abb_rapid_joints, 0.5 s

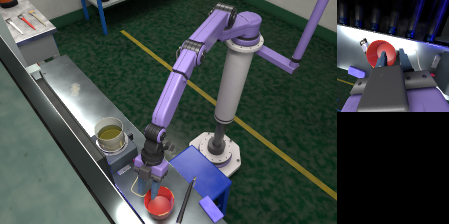R joints 12 -35 80 42 8 34 -4, 700 227 81, 35 23 -91, 38 -92 -8, 36. Camera 884 541 893, -42 -49 -76, -76 64 0
MoveAbsJ [12.0,-34.7,79.9,41.7,7.7,34.3,-4.1], vmax, fine, tool0;
g_MoveTo 36.4;

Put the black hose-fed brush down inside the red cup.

MoveAbsJ [18.4,-49.8,69.0,60.5,-0.3,27.5,5.8], vmax, fine, tool0;
g_MoveTo 33.4;
